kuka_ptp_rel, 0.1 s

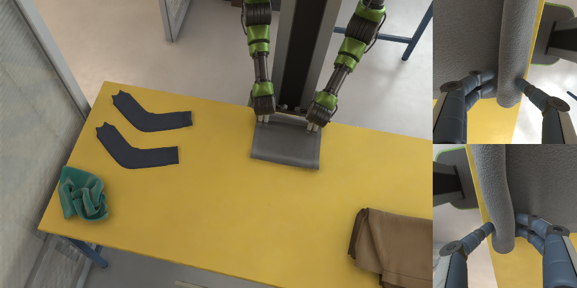R joints -17 10 59 14 -112 18, 375 -100 830, -10 0 -99, 99 -1 -10, 34, tips 0 -26 145, 12 25 147, -12 24 146. L joints -18 10 58 14 -112 18, 375 98 830, -10 0 -99, -99 0 10, 33, tips 0 26 145, 12 -25 147, -12 -25 146. Torso joints 829. Base. Camera 1325 -36 2328, -45 -14 -88, -23 97 -3

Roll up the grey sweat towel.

R: PTP_REL {A1 -0.06, A2 0.23, A3 -0.15, A4 -0.22, A5 0.34, A6 0.09}
R: GRIP(33.4)
L: PTP_REL {A1 -0.06, A2 0.29, A3 -0.40, A4 -0.36, A5 0.56, A6 0.11}
L: GRIP(33.1)
